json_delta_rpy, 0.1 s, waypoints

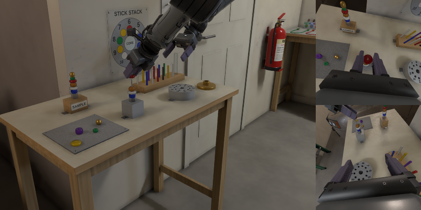R 442 -75 171, 17 81 -57, 98 -21 -1, 94. L 457 234 166, 68 -17 -72, -24 -97 0, 28. Base. Camera -189 1100 469, 48 -79 -37, -85 -52 -1

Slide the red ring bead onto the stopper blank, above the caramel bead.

{"right": {"position": {"x": -0.1, "y": 0.0, "z": -0.5}}, "left": {"position": {"x": 0.0, "y": 0.0, "z": -4.0}, "grip": 0.20}, "base": {"forward": 0.8, "left": 0.2, "turn_left": 0.0}}
